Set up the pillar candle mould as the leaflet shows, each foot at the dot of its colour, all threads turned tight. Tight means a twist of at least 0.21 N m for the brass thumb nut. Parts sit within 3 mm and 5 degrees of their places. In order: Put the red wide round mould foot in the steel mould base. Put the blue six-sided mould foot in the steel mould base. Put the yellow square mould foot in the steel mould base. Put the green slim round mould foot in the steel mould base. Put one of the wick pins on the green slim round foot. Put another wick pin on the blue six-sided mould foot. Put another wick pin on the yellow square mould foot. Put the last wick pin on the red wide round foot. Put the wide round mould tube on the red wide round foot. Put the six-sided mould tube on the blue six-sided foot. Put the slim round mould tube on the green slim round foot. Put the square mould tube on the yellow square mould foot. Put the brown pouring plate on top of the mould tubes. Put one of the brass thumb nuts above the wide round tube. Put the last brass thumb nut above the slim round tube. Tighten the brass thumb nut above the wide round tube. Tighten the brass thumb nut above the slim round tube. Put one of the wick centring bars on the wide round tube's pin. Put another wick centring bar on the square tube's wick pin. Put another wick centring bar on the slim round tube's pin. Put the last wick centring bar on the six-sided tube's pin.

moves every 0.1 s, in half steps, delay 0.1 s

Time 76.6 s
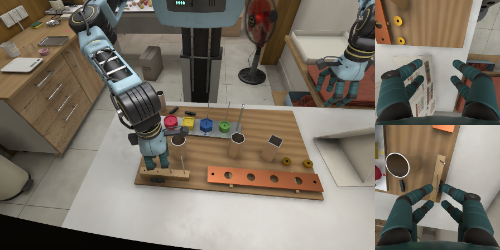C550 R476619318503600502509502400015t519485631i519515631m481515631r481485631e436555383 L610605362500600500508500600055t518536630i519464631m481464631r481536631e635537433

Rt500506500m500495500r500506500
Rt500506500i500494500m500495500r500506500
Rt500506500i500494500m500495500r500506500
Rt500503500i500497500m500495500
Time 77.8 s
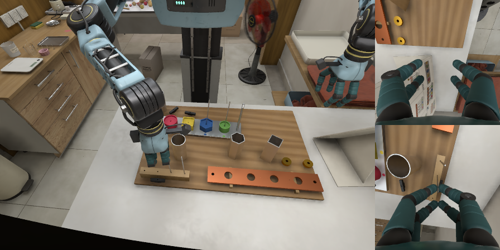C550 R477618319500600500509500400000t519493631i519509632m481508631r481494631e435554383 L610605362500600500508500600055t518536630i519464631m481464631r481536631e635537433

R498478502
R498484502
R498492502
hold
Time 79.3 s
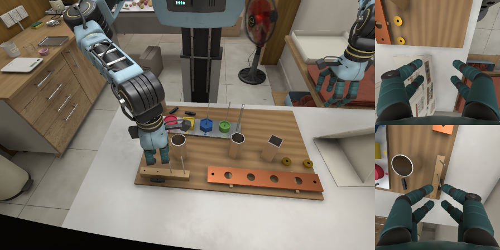C550 R477614319500600500509500400015t519485630i519516631m481515631r481485631e434552383 L610605362500600500508500600055t518536630i519464631m481464631r481536631e635537433

R498480502
R498476502
R498476502
R498484502
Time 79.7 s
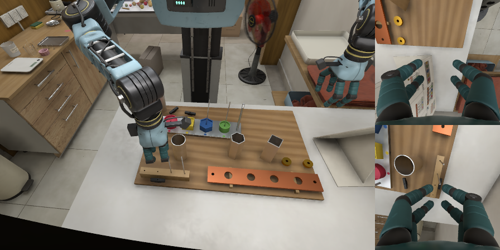C550 R477612319500600500509500400015t519485631i519516631m481515631r481485631e434551383 L610605362500600500508500600055t518536630i519464631m481464631r481536631e635537433

hold
hold
hold
R502516498505500503500
R505532493509500506500
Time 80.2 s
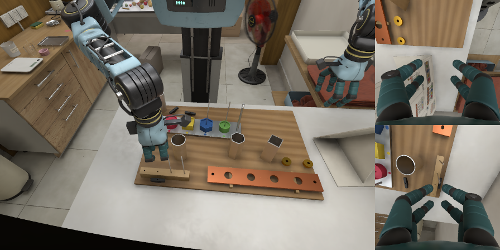C550 R477610319500600500509500400015t519485631i519516631m481515631r481485631e433550383 L610605362500600500508500600055t518536630i519464631m481464631r481536631e635537433

R505546495
R502544500
R498530502500500502500
hold
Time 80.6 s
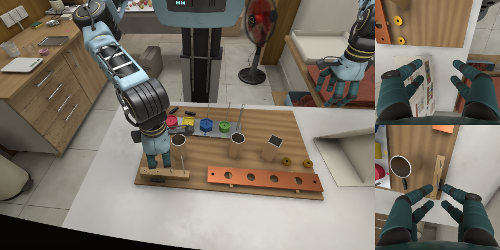C550 R478617318498600504509505400015t519485631i519516631m481515631r481485631e441552382 L610605362500600500508500600055t518536630i519464631m481464631r481536631e635537433

hold
R499500504t500504500i500496500m500496500r500505500
hold
Rt500504500i500496500m500496500
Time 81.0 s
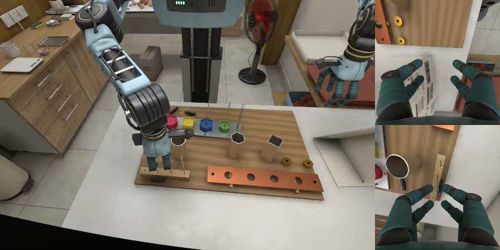C550 R477619318497600504509504400014t519485631i519516631m481515631r481485631e441553382 L610605362500600500508500600055t518536630i519464631m481464631r481536631e635537433

Rt500504500i500496500m500496500r500505500
R498498502t500504500i500496500m500496500r500505500
Rt500504500i500496500m500496500r500505500
Rt500504500i500496500m500496500r500505500
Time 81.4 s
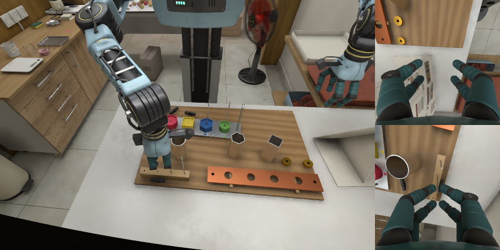C550 R477619318497600504509504400004t519491631i519511631m481510631r481491631e441553382 L610605362500600500508500600055t518536630i519464631m481464631r481536631e635537433

Rt500500501i500501500m500496500
Rt500500499i500499499m500499499r500501499
R495498507495500497500t500500499
R494496511491500494500t500502499i500497499m500498499r500503499
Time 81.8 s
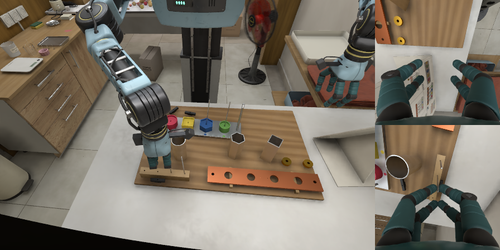C550 R477619318497600504509504400002t519492631i519510631m481508631r481494631e441553382 L610605362500600500508500600055t518536630i519464631m481464631r481536631e635537433

R492488512i500497500
R493480507
R497476505
R500478502
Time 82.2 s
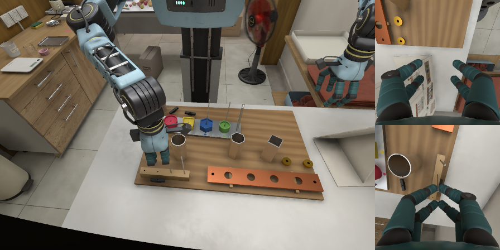C550 R476617319500600500509500400001t519492631i519509631m481508631r481494631e435553383 L610605362500600500508500600055t518536630i519464631m481464631r481536631e635537433

R500484502
hold
hold
hold
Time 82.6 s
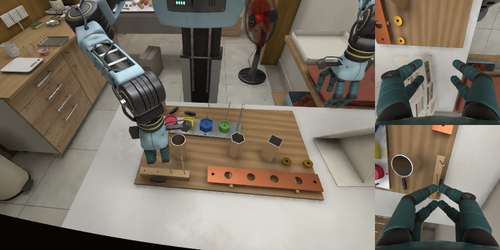C550 R477614319500600500509500400000t519492631i519509631m481508631r481494632e435552383 L610605362500600500508500600055t518536630i519464631m481464631r481536631e635537433

hold
R498478502
R499458504
R499436506e489468496
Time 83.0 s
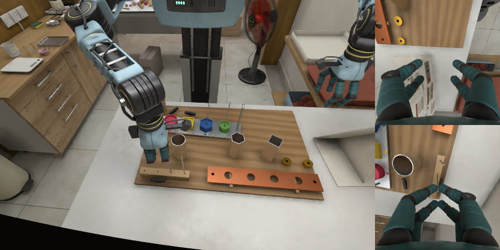C550 R477613319500600500509500400000t519492631i519509631m481508631r481494632e435552383 L610605362500600500508500600055t518536630i519464631m481464631r481536631e635537433

R500428510
R501420516
R505420530
R511424549
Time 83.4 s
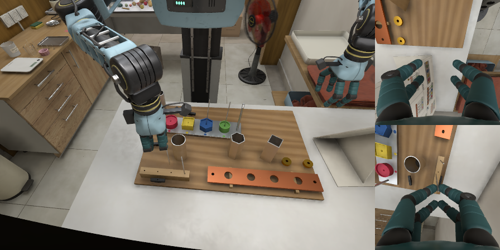C550 R477600320500600500509500400000t519492631i519509631m481508631r481494632e432547382 L610605362500600500508500600055t518536630i519464631m481464631r481536631e635537433

R516436568
R522454588
R525472605500500498500e455498518
R529490617e457506520
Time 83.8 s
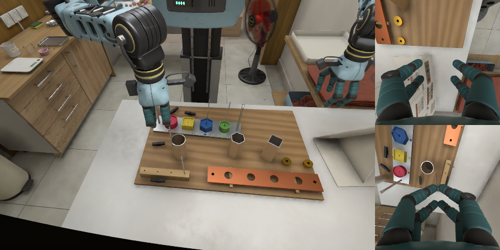C550 R480590332500600499509499400000t519492631i519509631m481508631r481494632e426543384 L610605362500600500508500600055t518536630i519464631m481464631r481536631e635537433

R530504625e465512519
R531512627e471516517
R531516627
R530526621
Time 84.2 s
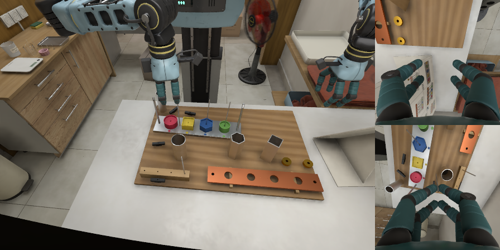C550 R486590352500600498509498400000t519492631i519509631m481508631r481494632e418545388 L610605362500600500508500600055t518536630i519464631m481464631r481536631e635537433

R528540611502500500500
R522560588
R515574560502500498500
R506572533
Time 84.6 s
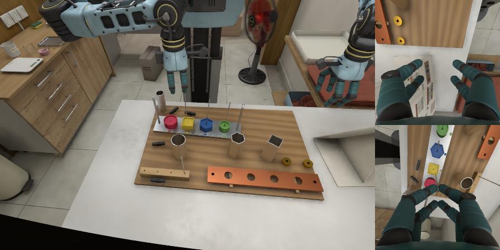C550 R491598370500600498509498400000t519492631i519509631m481508631r481494632e417549389 L610605362500600500508500600055t518536630i519464631m481464631r481536631e635537433

R501558516
R499536508
R499516504
hold
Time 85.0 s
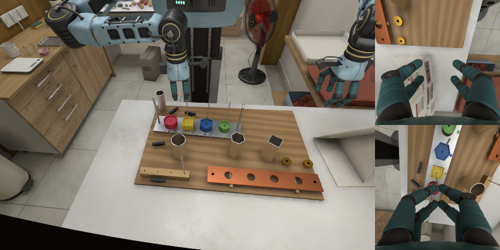C550 R491607372501600499509499400000t519492631i519509631m481508631r481494632e416555391 L610605362500600500508500600055t518536630i519464631m481464631r481536631e635537433

hold
hold
R498506502496500499500
R498512502492500499500
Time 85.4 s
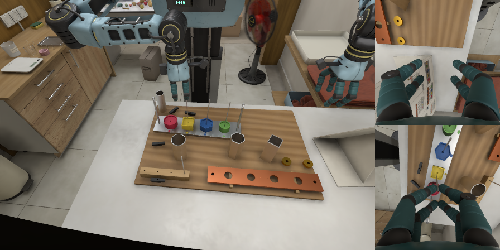C550 R491608372501600499509499400000t519492631i519509631m481508631r481494632e416555391 L610605362500600500508500600055t518536630i519464631m481464631r481536631e635537433

R498516502
R498516502
R498520502
R498522502
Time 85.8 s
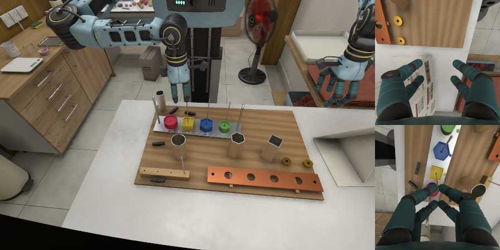C550 R491610372501600495509495400000t519492631i519509631m481508631r481494632e416556392 L610605362500600500508500600055t518536630i519464631m481464631r481536631e635537433

R498516502
hold
hold
R498500502
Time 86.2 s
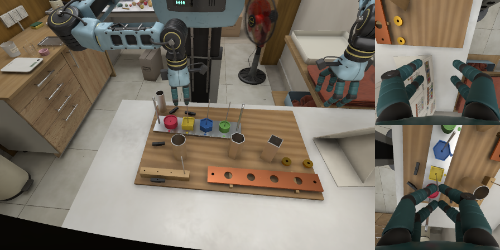C550 R491613372501600495509495400000t519492631i519509631m481508631r481494632e416557392 L610605362500600500508500600055t518536630i519464631m481464631r481536631e635537433

R498500502498500500500
hold
hold
R498498502t500501500i500498499r500502499
R498496502i500499500m500499500r500501500
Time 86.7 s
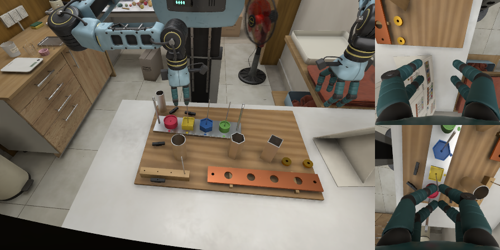C550 R491613372501600495509494401000t519492631i519509631m481508631r481494632e416557392 L610605362500600500508500600055t518536630i519464631m481464631r481536631e635537433

Rt500499500i500501500m500501500r500499500
Rt500497500i500504500m500503500r500496500
Rt500494500i500506500m500506500r500494500
Rt500493500i500506500m500507500r500491500
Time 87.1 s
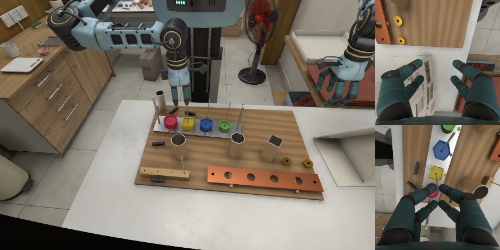C550 R491613372501600495509494401005t519490631i519511632m481510631r481492632e416557392 L610605362500600500508500600055t518536630i519464631m481464631r481536631e635537433

Rm500505500
hold
R498496502
R498476500
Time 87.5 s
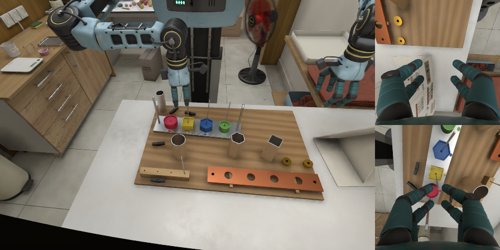C550 R491613372501600495509494401016t519484631i519516632m481515631r481485632e416557392 L610605362500600500508500600055t518536630i519464631m481464631r481536631e635537433

R499454494
R497454458502498500500e505468485
R493470418504496499500e515472481
R490488386506494499500
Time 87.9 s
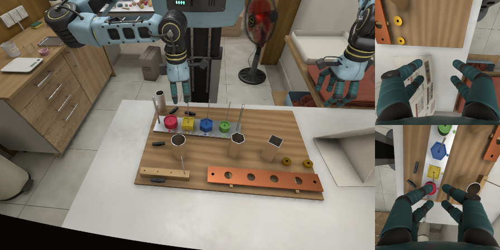C550 R491607369501600495509495401016t519484631i519516632m481515631r481484632e416555391 L610605362500600500508500600055t518536630i519464631m481464631r481536631e635537433

R489496372504492499500
R489500370504492499500
R489502370502494500500
R489502370502494500500
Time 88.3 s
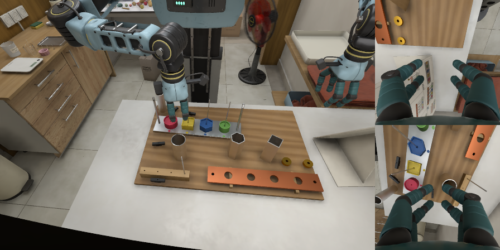C550 R490606346502600500514499401016t519484631i519516632m481516631r481484632e422552387 L610605362500600500508500600055t518536630i519464631m481464631r481536631e635537433

R489502370502494498500
R490502376502494498500
R490504390500494498500
R492516424498496500500
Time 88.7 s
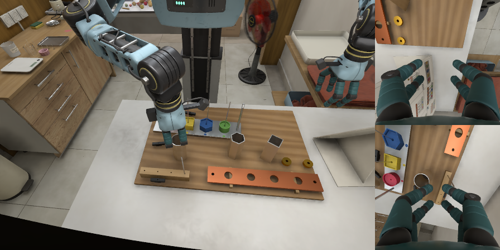C550 R488607324503600503517503401016t519484631i519516632m481516631r481484632e435550382 L610605362500600500508500600055t518536630i519464631m481464631r481536631e635537433

R495526460
R496524487
hold
R496504503498500500500
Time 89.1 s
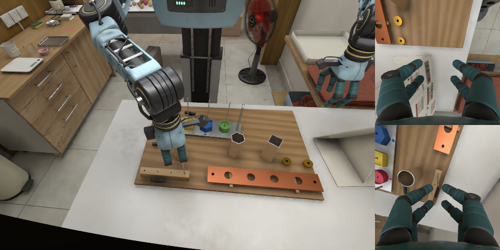C550 R487610316502600503518502402016t519484631i519516632m481516631r481484632e446549380 L610605362500600500508500600055t518536630i519464631m481464631r481536631e635537433

hold
hold
R498516502
R496534503500500498500
R496546503
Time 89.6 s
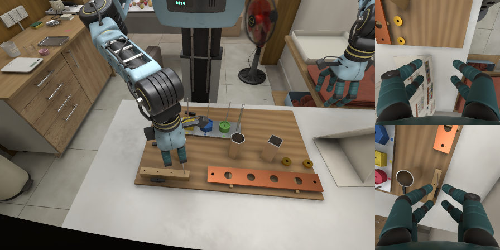C550 R487611316502600502518502402016t519484631i519516632m481516631r481484632e446550380 L610605362500600500508500600055t518536630i519464631m481464631r481536631e635537433

R498544502
R498530502
hold
hold
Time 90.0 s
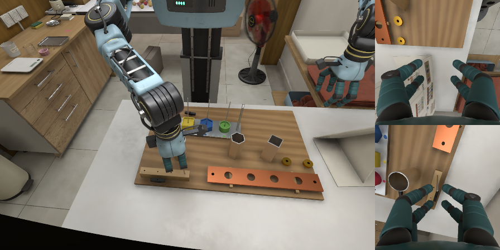C550 R487619316503600503518502402016t519484631i519516632m481516631r481484632e448553381 L610605362500600500508500600055t518536630i519464631m481464631r481536631e635537433

Rt500505500i500494500m500494500r500507500
hold
Rt500505500i500493500m500494500
Rt500506499i500493499m500494499r500507499
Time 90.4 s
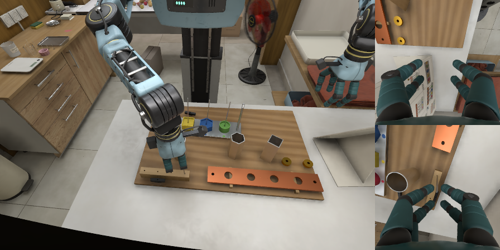C550 R487619316503600502518502402009t519488631i519513632m481512632r481488632e448554381 L610605362500600500508500600055t518536630i519464631m481464631r481536631e635537433

Rt500505500i500493500m500494500
Rt500505500m500495500
R499498504t500500499i500498498m500499499e504492497
R501496506496500503500t500500499i500498498
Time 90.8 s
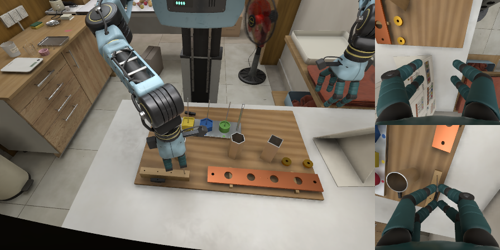C550 R487619316503600502518502402000t519492632i519508632m481507632r481493632e448554381 L610605362500600500508500600055t518536630i519464631m481464631r481536631e635537433

R503494508495500505500r500502499
R503486508495500505500
R501480506
R499476504
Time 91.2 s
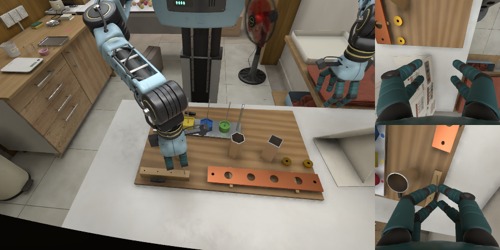C550 R488618317501600500518500402001t519491631i519508631m481508631r481494631e446552381 L610605362500600500508500600055t518536630i519464631m481464631r481536631e635537433

R498478502
R498484502
hold
hold
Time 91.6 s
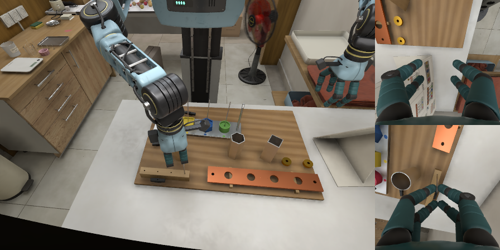C550 R488615317500600500519500402001t519491631i519508631m481508631r481494631e445551381 L610605362500600500508500600055t518536630i519464631m481464631r481536631e635537433

hold
R499476504
R499454504
R497434507500498500500
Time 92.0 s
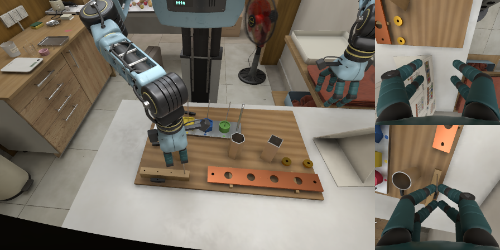C550 R488614317500600500519500402001t519491631i519508631m481508631r481494631e445551381 L610605362500600500508500600055t518536630i519464631m481464631r481536631e635537433

R496426511500494500500
R496418521500484500500
R494418534500474500500
R489426553502458500500e450470505
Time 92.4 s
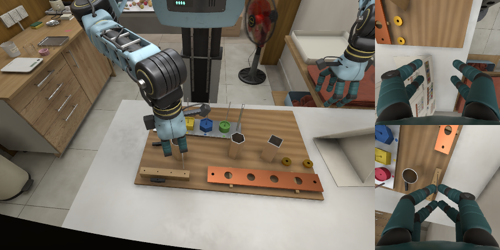C550 R488602318500600499522499402001t519491631i519508631m481508631r481494631e441546380 L610605362500600500508500600055t518536630i519464631m481464631r481536631e635537433

R486438570502444502500e441474511
R485456584502432502500
R486474590502426500500
R484492592504424499500
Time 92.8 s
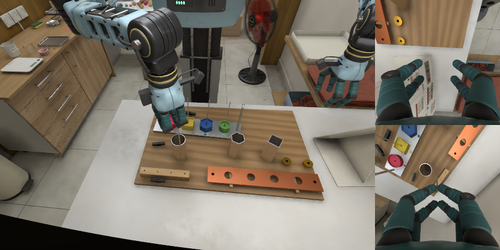C550 R486590328500600499549499413001t519491631i519508631m481508631r481494631e431541382 L610605362500600500508500600055t518536630i519464631m481464631r481536631e635537433

R484502594504424499500
R484508594504424499500
R484510594502422500500
R484510594502422500500e452502527
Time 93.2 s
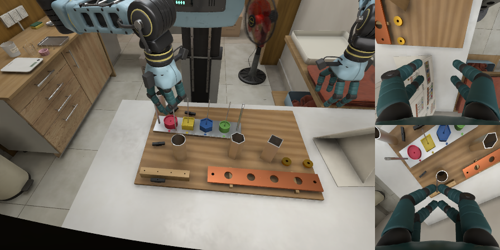C550 R484590344501600499582499443001t519491631i519508631m481508631r481494631e420543386 L610605362500600500508500600055t518536630i519464631m481464631r481536631e635537433

R484512592502422502500
R484522592504424501500
R486534590504426501500
R487556577504438499500
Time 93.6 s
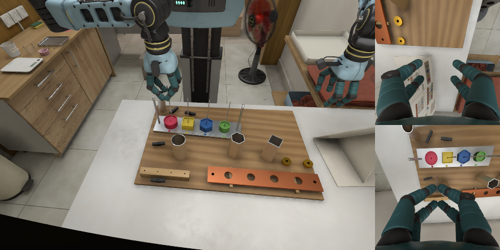C550 R481592359500600499599500486001t519491631i519508631m481508631r481494631e412544391 L610605362500600500508500600055t518536630i519464631m481464631r481536631e635537433

R490574559504454499500
R494574536502472500500
R497562517
R497538507
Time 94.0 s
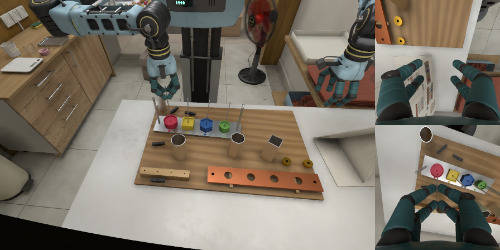C550 R480603370500600501599500517001t519491631i519508631m481508631r481494631e408549395 L610605362500600500508500600055t518536630i519464631m481464631r481536631e635537433

hold
hold
hold
hold
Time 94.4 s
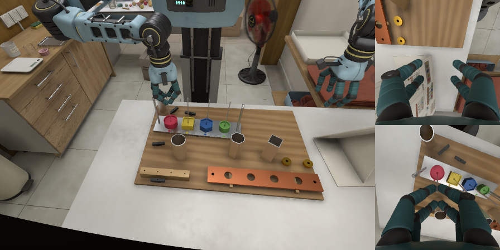C550 R480608371500600501598500519001t519491631i519508631m481508631r481494631e408551396 L610605362500600500508500600055t518536630i519464631m481464631r481536631e635537433

R499506504
R499512504
R499516504
R498514502
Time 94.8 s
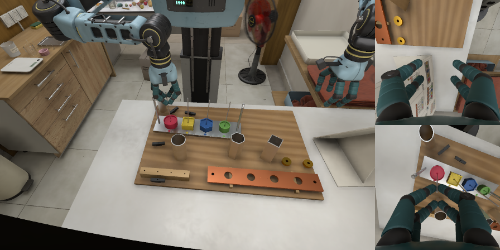C550 R480609371500600501598500519001t519491631i519508631m481508631r481494631e408551396 L610605362500600500508500600055t518536630i519464631m481464631r481536631e635537433

R498514502
R498514502
R498518502
R498518502
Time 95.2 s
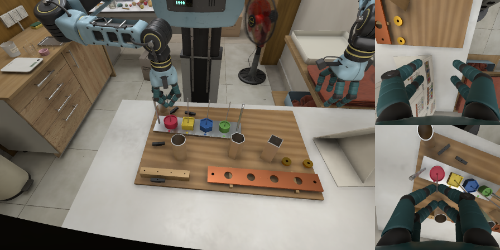C550 R480611371500600501598500519001t519491631i519508631m481508631r481494631e408552396 L610605362500600500508500600055t518536630i519464631m481464631r481536631e635537433

R498514502
hold
hold
hold
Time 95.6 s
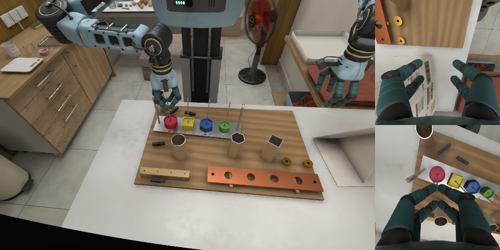C550 R480614371500600501598500519001t519491631i519508631m481508631r481494631e408554397 L610605362500600500508500600055t518536630i519464631m481464631r481536631e635537433

R498498502i500499500
R498496502m500499500r500501500
Rt500499500i500501500m500501500r500499500
Rt500496500i500503500m500504500r500496500
Rt500494500i500505500m500506500r500494500
Ri500507500m500506500r500492500
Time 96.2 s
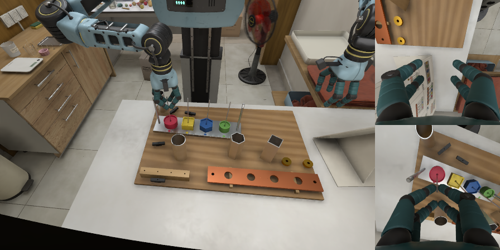C550 R480614371500600501598500519003t519490631i519509632m481509631r481493631e408554397 L610605362500600500508500600055t518536630i519464631m481464631r481536631e635537433

hold
hold
hold
R501488494498498502500t500498500i500502500m500502500r500498500
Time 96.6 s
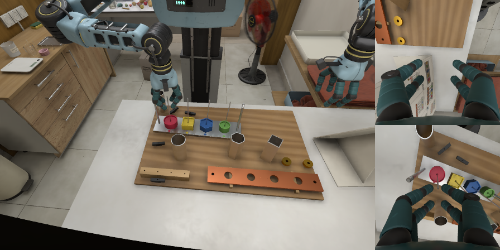C550 R480613371500600501598500519015t519485631i519515632m481515631r481485631e408553397 L610605362500600500508500600055t518536630i519464631m481464631r481536631e635537433

R506478479498494500500t500494500i500505500m500506500r500494500
R515486447498486500500t500485500i500515500m500515500r500485500
R524504417500480500500m500514500
R528520393500474500500
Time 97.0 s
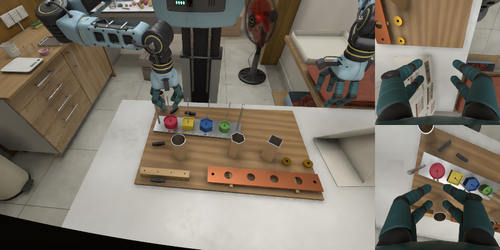C550 R481611367499600500598500522026t519479631i519521632m481520631r481480631e410552395 L610605362500600500508500600055t518536630i519464631m481464631r481536631e635537433

R531526387498472498500i500504499e568498459
R530524393496474499500
R526524406496478499500
R517528436496484499500
